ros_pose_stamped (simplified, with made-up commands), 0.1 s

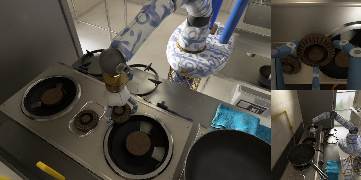R 621 -116 165, 1 -1 -100, 51 86 0, 88, tips 0 -53 147, 46 26 146, -44 25 146. Base. Camera 886 106 717, -55 -31 -78, -48 87 0
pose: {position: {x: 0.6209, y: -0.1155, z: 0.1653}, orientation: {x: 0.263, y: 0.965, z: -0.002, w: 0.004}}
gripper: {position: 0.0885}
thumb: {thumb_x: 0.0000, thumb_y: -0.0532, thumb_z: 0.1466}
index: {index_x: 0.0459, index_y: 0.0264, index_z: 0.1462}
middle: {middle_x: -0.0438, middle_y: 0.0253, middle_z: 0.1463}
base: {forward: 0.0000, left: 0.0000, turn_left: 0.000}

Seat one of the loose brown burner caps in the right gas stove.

pose: {position: {x: 0.6439, y: -0.0655, z: 0.1658}, orientation: {x: 0.262, y: 0.965, z: -0.001, w: 0.005}}
gripper: {position: 0.0735}
thumb: {thumb_x: 0.0000, thumb_y: -0.0252, thumb_z: 0.1416}
index: {index_x: 0.0102, index_y: 0.0056, index_z: 0.1362}
middle: {middle_x: -0.0096, middle_y: 0.0057, middle_z: 0.1364}
base: {forward: 0.0000, left: 0.0001, turn_left: 0.000}
